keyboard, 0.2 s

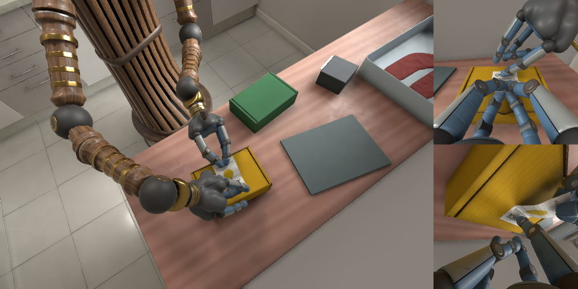R 3 694 181, 59 78 19, 69 -61 39, 0, tips 0 26 161, 38 7 191, -1 35 190, -32 3 190. L -35 685 291, 40 31 -86, -55 -67 -50, 3, tips 0 11 179, 12 0 179, 0 -11 179, -11 0 179. Base. Camera 1575, -7 89 46, 100 8 0

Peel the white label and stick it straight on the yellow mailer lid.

R> f7 w1 index -2 0 -1 L> x3 thumb -1 1 1 index 2 0 1 middle 0 -2 1 ring -2 0 2
